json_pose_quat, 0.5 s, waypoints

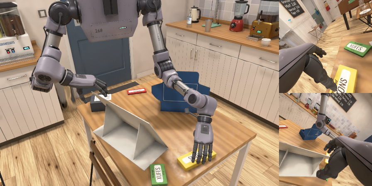R 331 -159 362, -2 26 -97, -6 96 26, 70, tips 15 5 124, 24 89 125, 5 89 125, -15 89 122, -37 88 109. L 571 220 109, 5 -12 -99, -83 55 -11, 96, tips 15 9 124, 26 -103 125, 5 -104 125, -16 -103 122, -39 -100 104. Base. Camera 1098 -216 810, -81 28 -51, 34 94 -4
{"right": {"position": [0.331, -0.159, 0.362], "rotation": [0.004, 0.033, -0.991, -0.130], "gripper": 0.070, "thumb": [0.015, 0.005, 0.124], "index": [0.024, 0.089, 0.125], "middle": [0.005, 0.089, 0.125], "ring": [-0.015, 0.089, 0.122], "little": [-0.037, 0.088, 0.109]}, "left": {"position": [0.571, 0.220, 0.109], "rotation": [0.004, 0.468, -0.882, 0.064], "gripper": 0.096, "thumb": [0.015, 0.009, 0.124], "index": [0.026, -0.103, 0.125], "middle": [0.005, -0.104, 0.125], "ring": [-0.016, -0.103, 0.122], "little": [-0.039, -0.100, 0.104]}, "base": [0.000, 0.000, 0.000]}

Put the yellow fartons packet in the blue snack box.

{"right": {"rotation": [0.005, 0.033, -0.991, -0.131], "gripper": 0.069, "little": [-0.036, 0.088, 0.109]}, "left": {"position": [0.575, 0.225, 0.097], "rotation": [0.001, 0.630, -0.776, 0.028]}}
